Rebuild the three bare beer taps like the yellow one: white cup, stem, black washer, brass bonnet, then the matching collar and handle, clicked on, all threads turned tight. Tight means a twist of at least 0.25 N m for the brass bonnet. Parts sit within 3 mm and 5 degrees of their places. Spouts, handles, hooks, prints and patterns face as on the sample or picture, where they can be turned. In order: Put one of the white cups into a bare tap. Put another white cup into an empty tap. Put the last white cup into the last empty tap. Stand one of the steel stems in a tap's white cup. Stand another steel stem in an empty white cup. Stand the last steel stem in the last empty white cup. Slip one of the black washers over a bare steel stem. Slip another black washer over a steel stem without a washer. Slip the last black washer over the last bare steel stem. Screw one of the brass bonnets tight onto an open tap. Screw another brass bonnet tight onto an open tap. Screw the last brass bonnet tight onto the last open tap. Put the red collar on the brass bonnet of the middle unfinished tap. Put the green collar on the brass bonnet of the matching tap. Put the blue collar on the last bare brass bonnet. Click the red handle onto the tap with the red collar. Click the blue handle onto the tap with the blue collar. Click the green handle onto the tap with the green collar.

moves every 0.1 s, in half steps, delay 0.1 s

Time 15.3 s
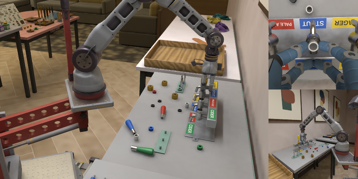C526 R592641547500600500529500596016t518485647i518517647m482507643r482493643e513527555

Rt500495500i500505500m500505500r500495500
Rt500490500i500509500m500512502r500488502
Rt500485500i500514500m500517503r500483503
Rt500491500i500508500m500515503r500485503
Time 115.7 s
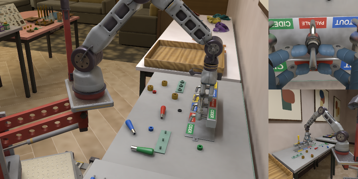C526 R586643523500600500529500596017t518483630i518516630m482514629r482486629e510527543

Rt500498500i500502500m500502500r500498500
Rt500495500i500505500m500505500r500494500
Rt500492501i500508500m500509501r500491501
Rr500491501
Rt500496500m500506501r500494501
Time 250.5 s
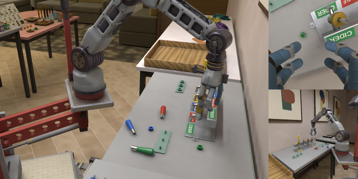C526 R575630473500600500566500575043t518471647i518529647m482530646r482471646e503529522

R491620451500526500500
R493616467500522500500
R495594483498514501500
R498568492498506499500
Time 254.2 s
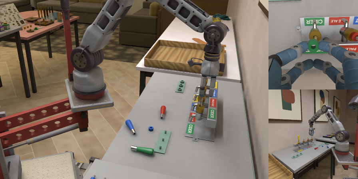C526 R578623498500600500529500596016t518485646i518516646m482506643r482493643e500521535

R500502500
hold
hold
hold
R500506500
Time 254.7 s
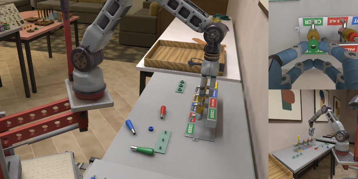C526 R578623498500600500529500596016t518485646i518516646m482506643r482493643e500521535

R502512499
R502516499
R502516499
R500522500
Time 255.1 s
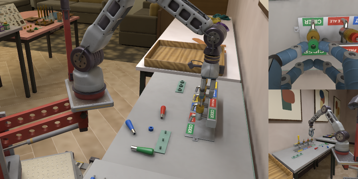C526 R578626498500600500529500596016t518485646i518516646m482506643r482493643e501522535

R500530500
R500536500
R500538500
R500530500
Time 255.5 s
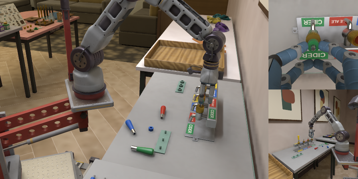C526 R578634498500600500529500596016t518485646i518516646m482506643r482493643e504524533

R500516500
R500506500
hold
hold
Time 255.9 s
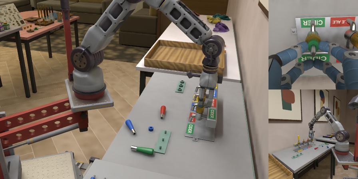C526 R578636498500600500529500596017t518484646i518517646m482507643r482493643e504525533

hold
Rt500508497i500489496m500497499r500503499
Rt500503499i500496499m500499500r500501500
Rt500499500i500501500m500501500r500499500
hold
Rt500499500i500501500m500501500r500499500
Rt500499500m500501500r500499500
Rt500497500i500503500m500503500r500497500
Rt500493500i500507500m500511502r500490502
Rt500490500i500510500m500516502r500484502
Rt500490500i500510500m500517503r500483503
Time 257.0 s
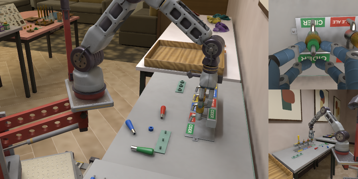C526 R578636498500600500529500596031t518477646i518524647m482516645r482484645e504525533

Rt500494500i500506500m500513502r500487502
Rm500508501r500492501
hold
hold
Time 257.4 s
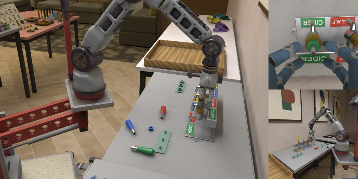C526 R578636498500600500529500596043t518471646i518530647m482528646r482472646e504525533

R496498501
R477490506
R451478511500506500500
R423476513500528500500
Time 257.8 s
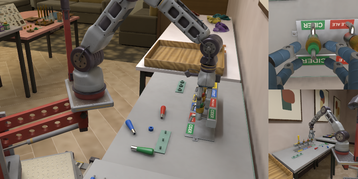C526 R573633499500600500531500595043t518471646i518530647m482529646r482471646e500521535

R403482510500552500500
R396496506500568500500
R397512501501576502500
R403528495502580501500
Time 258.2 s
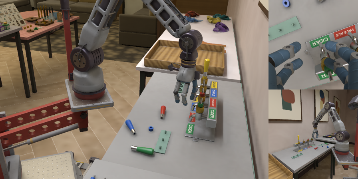C526 R554632501501600500565500576043t518471646i518530647m482529646r482471646e488514538

R408540490501580502500
R411552487501578502500
R418560487500578500500
R427568485500578500500
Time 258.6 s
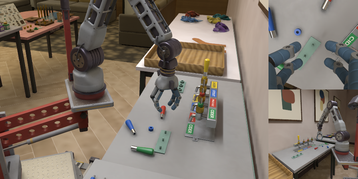C526 R531643498500600500598500518043t518471646i518530647m482529646r482471646e479511536

R438572484500572500500
R455568487501550502500
R475554492501524502500
R491532496498508501500
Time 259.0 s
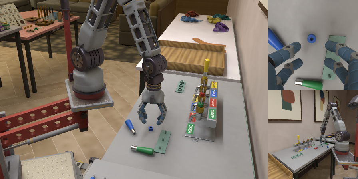C526 R521657495500600501598500479043t518471646i518530647m482529646r482471646e483515528

hold
R501500502500500500500
hold
hold
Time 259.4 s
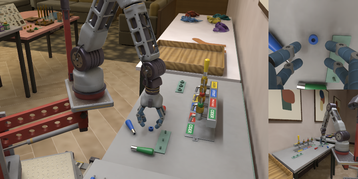C526 R521659496500600500598500478043t518471646i518530647m482529646r482471646e484515528

R500518500t500502500i500498500m500499500r500501500
R500536500t500505500i500495500m500495500r500505500
R500544500t500508500i500491500m500492500r500508500
R502536499t500510500i500489500m500489500r500511500
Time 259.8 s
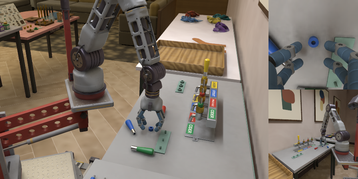C526 R521665496500600500598500478035t518475646i518526647m482526646r482474646e488518524

R502522499t500511500i500488500m500488500r500511500
Rt500502499i500496499m500496499r500503499
Rt500506498i500491497m500491497r500509497
R500500500t500509496i500486494m500488495r500513495
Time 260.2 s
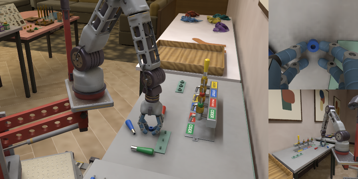C526 R521668496500600500598500478019t518482646i518517646m482516646r482483645e490520523

Rt500511497i500486495m500487496r500514496
Rm500491497r500509497
Ri500486495
hold
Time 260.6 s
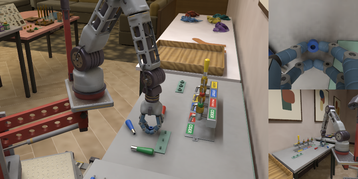C526 R521668496500600500598500478016t518484646i518516646m482506643r482493643e490520523

hold
R500490500
R501480502
R508466508
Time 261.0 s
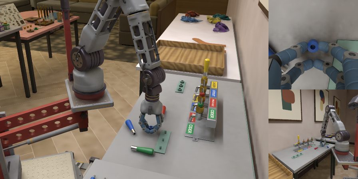C526 R521666496500600500598500478016t518484646i518516646m482506643r482493643e488519524

R519454516
R538440531500494500500
R554432547500484500500
R568430560500464500500
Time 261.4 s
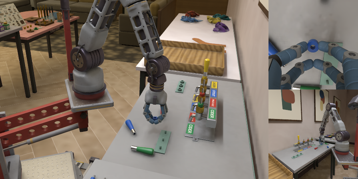C526 R529653502500600500599500484016t518484646i518516646m482506643r482493643e484513534

R576432564500446500500
R578438566500438500500
R580442567502434499500
R585446568502434499500
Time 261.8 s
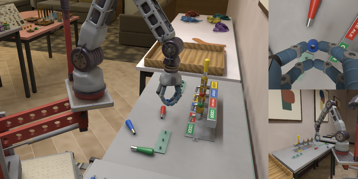C526 R546639517500600500596500529016t518484646i518516646m482506643r482493643e484511544

R585448568500434500500
R587450568500434500500
R589454567502436499500
R591458567502436499500
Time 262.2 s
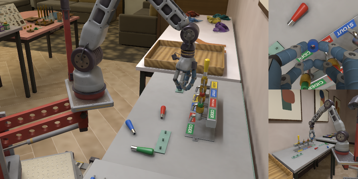C526 R563629530500600499574501567016t518484646i518516646m482506643r482493643e487511549

R593462566500436500500
R593472562500442500500
R589482552502454499500t500510496i500487496
R572498534502472499500
